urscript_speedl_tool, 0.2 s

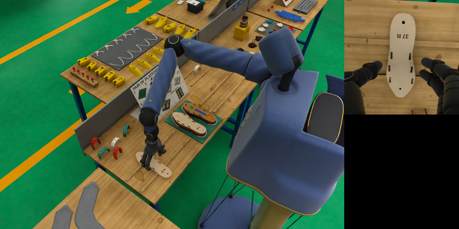R -96 1422 929, 1 100 0, -62 0 -78, 85, tips 0 -55 177, 15 53 178, -15 53 178. Base. Camera 1484, 0 74 67, 100 0 0

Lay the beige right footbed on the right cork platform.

speedl(in_tool([-0.001, 0.001, 0.016, 0.00, 0.00, 0.00]), a=5)
rq_move(112)
set_thumb([0.000, 0.000, 0.000])
set_index([0.000, 0.000, 0.000])
set_middle([0.000, 0.000, 0.000])
set_base([0.000, 0.001, 0.00])
